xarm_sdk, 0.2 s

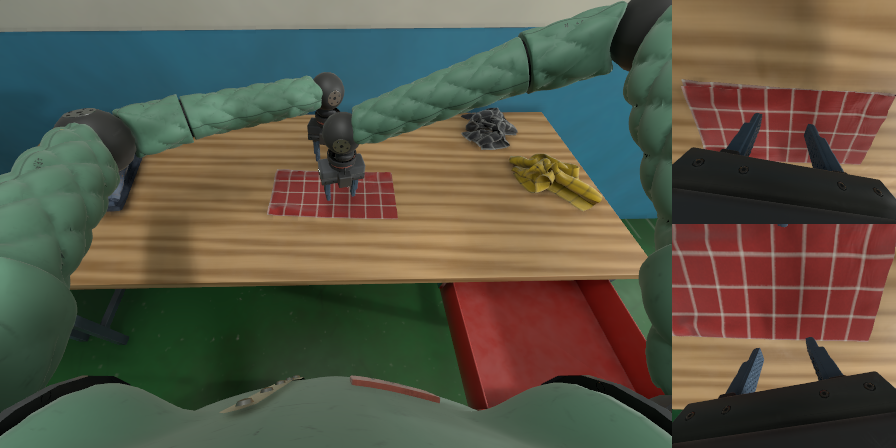R 665 -13 893, 4 1 -100, 22 -98 0, 60. L 815 21 887, -8 -1 -100, -20 -98 2, 60. Base. Head 0 54. Camera 139 0 1494, 57 0 -82, 0 -100 0
right.set_servo_cartesian([665.2, -13.4, 892.8, 179.9, -2.5, 12.8])
right.set_gripper_position(461)
left.set_servo_cartesian([814.9, 20.6, 887.3, 178.8, 4.6, -11.6])
left.set_gripper_position(462)
base.move(0.0, 0.0, 0.0)
head.move(0.0, 54.3)

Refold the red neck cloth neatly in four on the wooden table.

right.set_servo_cartesian([660.2, 1.8, 878.5, 179.8, -2.9, 4.3])
left.set_servo_cartesian([809.7, 11.7, 874.8, 179.9, 3.8, -3.0])
head.move(0.1, 54.3)
